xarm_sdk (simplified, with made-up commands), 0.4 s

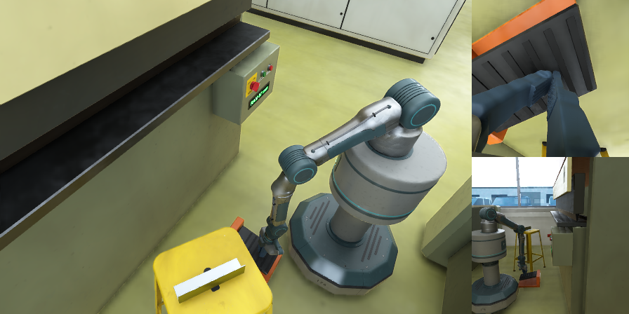R 300 304 127, 10 11 -99, -75 66 0, 0. Camera 118 1001 1509, 32 -61 -72, -85 -52 6
arm.set_servo_cartesian([300.0, 303.6, 127.0, 179.9, 8.6, -131.1])
arm.set_gripper_position(0)

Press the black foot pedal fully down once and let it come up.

arm.set_servo_cartesian([299.7, 303.7, 143.7, 180.1, 9.6, -131.1])
arm.set_gripper_position(47)
